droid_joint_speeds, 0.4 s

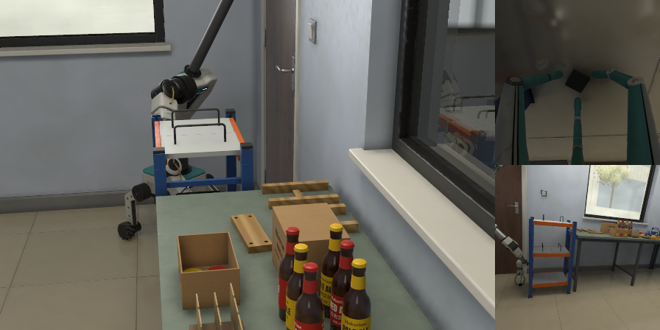R joints 69 33 -87 50 -114 41 100, 562 -254 36, 0 1 -100, -27 96 1, 65, tips 0 -39 199, 34 20 200, -34 20 199. Torso joints 7. Base. Camera 2443 -2286 1620, -61 72 -34, 77 64 -1

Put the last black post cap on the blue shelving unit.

[-0.02, -0.05, 0.01, -0.10, 0.01, -0.03, -0.04, 0.62, 0.000, 0.000, 0.000, 0.000, 0.000, 0.000, 0.000, 0.000, 0.000, 0.000, 0.000, 0.000, 0.000]
